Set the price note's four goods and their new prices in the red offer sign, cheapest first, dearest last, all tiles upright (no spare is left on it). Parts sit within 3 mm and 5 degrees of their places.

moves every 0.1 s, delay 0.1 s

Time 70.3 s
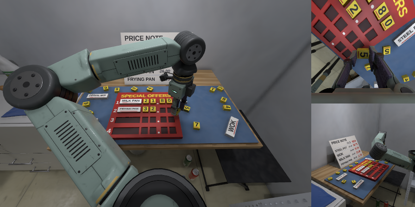C546 R518593331500600500556500583031e435545300 E504546

R472504524501459501500e492490482
R476506521501464500500e492502491
R484509514500477500500e493513500
R493513507500489500500e495514504
R499514501
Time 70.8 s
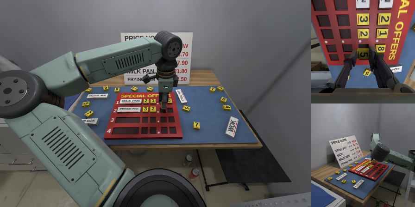C546 R506596341500600500501500600031e430544294 E504546

R501510500
R500505500
R500502500
hold
hold
R500504500
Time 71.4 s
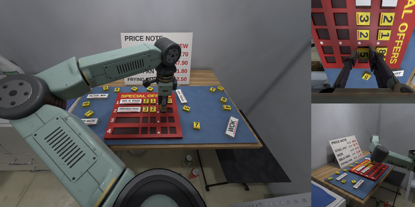C546 R506600341500600500500500600031e429547295 E504546

R500508500
R500510500
R500509500
R500507500
R500504500
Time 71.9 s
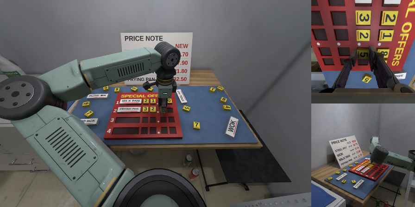C546 R506604341500600500500500600031e429549295 E504546

R500503500
hold
hold
R500500500500500500511
hold
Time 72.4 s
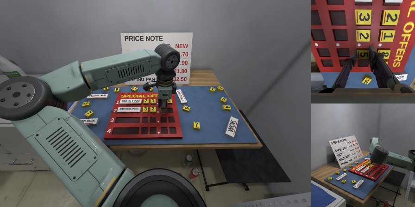C546 R506605341500600500500500600033e429549295 E504546

hold
hold
R500496500
R500489500
R496482504500508500500
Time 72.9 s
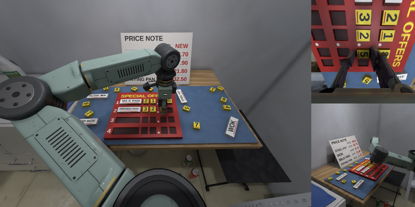C546 R506604341500600500500500600043e429549295 E504546

R490478510500521500500
R482480519500534500500
R475484528500542500500e498519508
R471490533500546501500e499512505
R468494536500548501500e500506503
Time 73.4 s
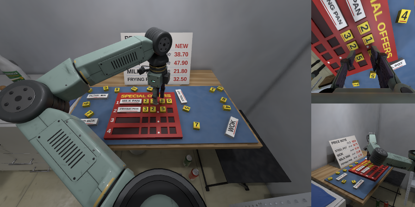C546 R497594352501600500555500584043e428553297 E504546

R466497536501548501500e501503503
R466499536501548500500e502500503
R467501536501548501500e503502505
R468501535501548501500e505501507
R467503536501548501500e506500508
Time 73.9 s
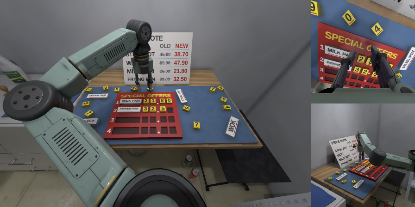C546 R480593370501600499599499514043e429554299 E504546

R467504536501547501500e507502510
R470506532501543501500
R476510527501538501500
R484514518501527501500
R493516508
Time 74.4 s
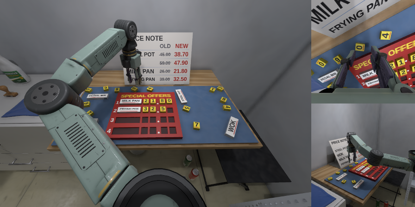C546 R468596384501600499587499450043e432556304 E504546

R498515502501504500500
R500511500
R499506500
hold
hold
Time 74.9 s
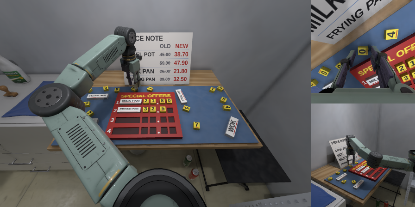C546 R467602385501600500583500444043e432560304 E504546

hold
R501506501
R501512501500501500500
R500515501
R500513500
R500508500
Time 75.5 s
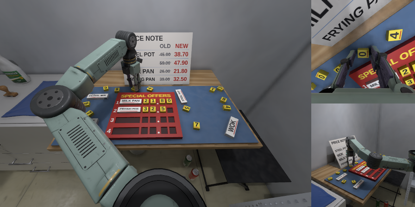C546 R467606386500600500583500444043e431562304 E504546

hold
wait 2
R500500500500500500460
R500500500500500500460
R500500500500500500460
R500500500500500500463
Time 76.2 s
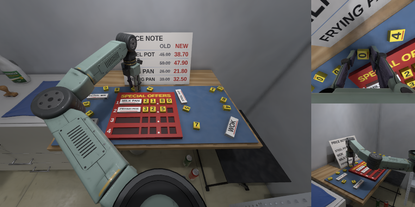C546 R467607386501600500583500444037e431563304 E504546

hold
hold
R500494500
R500484500
R505475496500504500500
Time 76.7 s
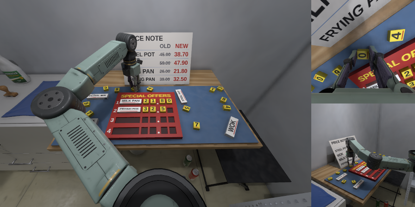C546 R467606386501600500583500444031e431561304 E504546

R515470487500511500500e503478495
R527473477500518501500e500475489
R538479467500523500500e498481489
R545488460499525500500
R547496458499525500500
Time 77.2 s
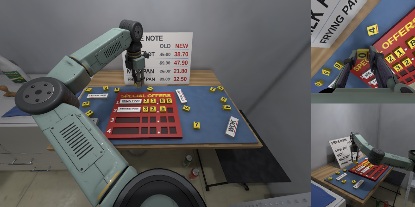C546 R477594377500600501568501427031e431553301 E504546

R549499457499526499500
R549500457499526499500
R547501458499525499500
R548502459499525500500
R544504462499523500500
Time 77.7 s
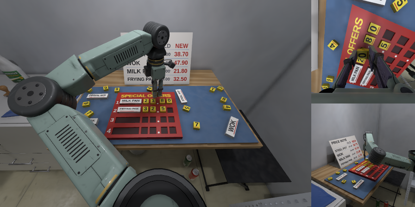C546 R503593353500600501525501403031e432552301 E504546

R538506467499520500500
R526510477499514499500
R513514489499507499500
R504515497
R500511500
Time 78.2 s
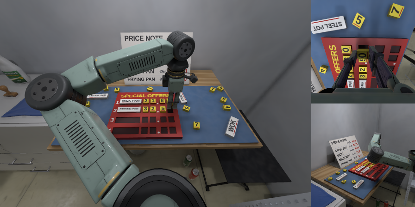C546 R516598341500600500500500400031e435554306 E504546

R499506500
hold
hold
hold
R501504501
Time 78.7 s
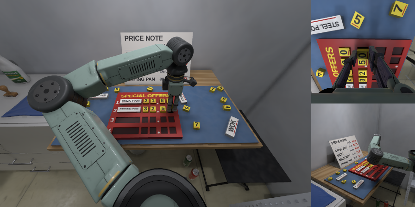C546 R516600341500600500500500400031e434555306 E504546

R501508501
R500510500
R500509500
R500506500
R500504500
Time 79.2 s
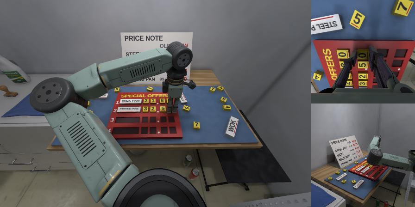C546 R516604341500600500500500400031e434556306 E504546

R500502500
hold
hold
R500501500500500500510
hold
hold
